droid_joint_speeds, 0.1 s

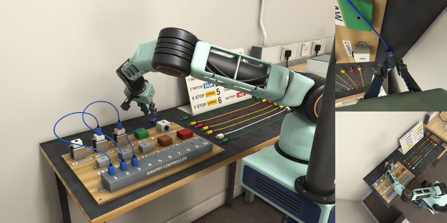R joints -63 69 -66 87 30 41 -113, 651 95 69, 40 -51 -76, 84 53 8, 24. Torso joints 307. Base. Camera -309 676 514, 76 -53 -37, -58 -82 -1

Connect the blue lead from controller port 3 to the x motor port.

[-0.04, 0.33, -0.01, -0.11, -0.21, 0.00, 0.06, 0.83, 0.001, 0.000, 0.000, 0.00]
